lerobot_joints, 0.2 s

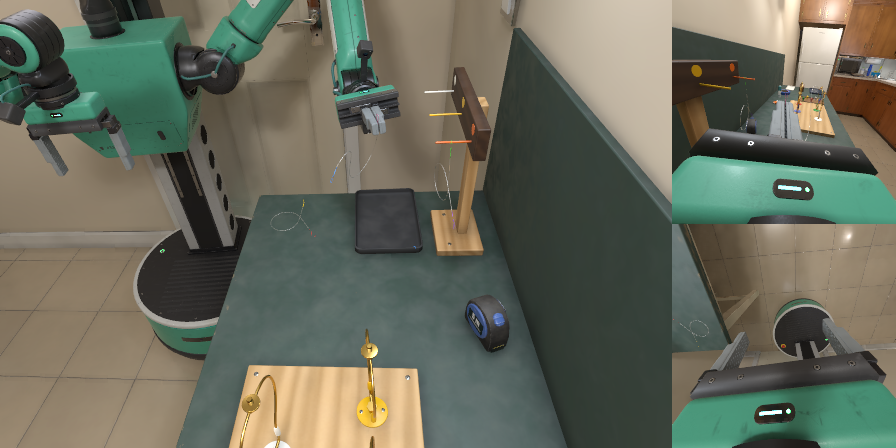R joints 113 5 -85 88 -68 98 -95, 491 99 207, 0 0 -100, 0 -100 0, 110. L joints 10 136 -48 124 -57 -52 -5, 508 597 241, 99 8 10, 9 -99 -9, 1. Torso joints 466. Camera 1128 528 575, -75 -2 -66, 4 100 -8
{"right_j1.pos": 112.6, "right_j2.pos": 5.0, "right_j3.pos": -84.9, "right_j4.pos": 87.7, "right_j5.pos": -67.7, "right_j6.pos": 97.5, "right_j7.pos": -94.8, "right_grip.pos": 100, "left_j1.pos": 9.8, "left_j2.pos": 135.7, "left_j3.pos": -47.7, "left_j4.pos": 123.6, "left_j5.pos": -57.5, "left_j6.pos": -51.9, "left_j7.pos": -5.4, "left_grip.pos": 1, "t1.pos": 465.6}

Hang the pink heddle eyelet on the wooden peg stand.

{"right_j1.pos": 112.5, "right_j2.pos": 5.0, "right_j3.pos": -84.9, "right_j4.pos": 87.7, "right_j5.pos": -67.7, "right_j6.pos": 97.5, "right_j7.pos": -94.8, "right_grip.pos": 100, "left_j1.pos": 13.4, "left_j2.pos": 139.0, "left_j3.pos": -47.1, "left_j4.pos": 123.9, "left_j5.pos": -57.5, "left_j6.pos": -38.9, "left_j7.pos": -3.6, "left_grip.pos": 5, "t1.pos": 466.4}
